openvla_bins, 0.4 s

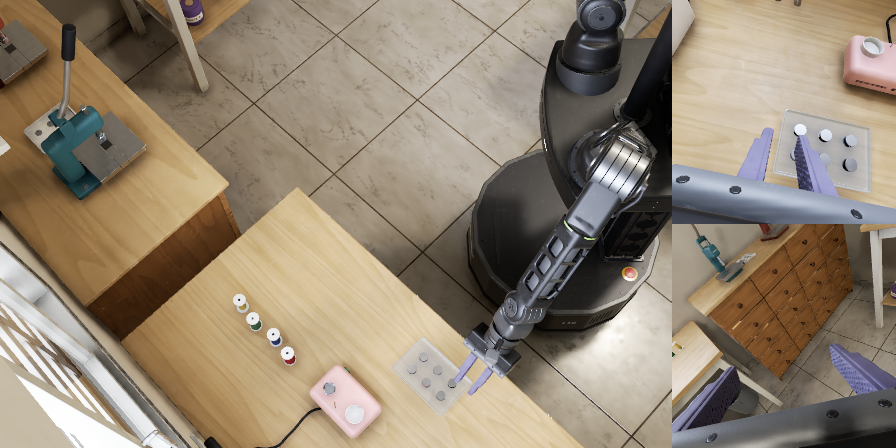R 232 -628 2048, -78 46 42, -10 -76 64, 110. L 290 352 1779, -35 71 61, -70 -63 34, 28. Camera 1871, -6 -42 -91

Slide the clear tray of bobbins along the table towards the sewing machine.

128 128 128 128 128 128 255 140 102 103 128 128 129 186
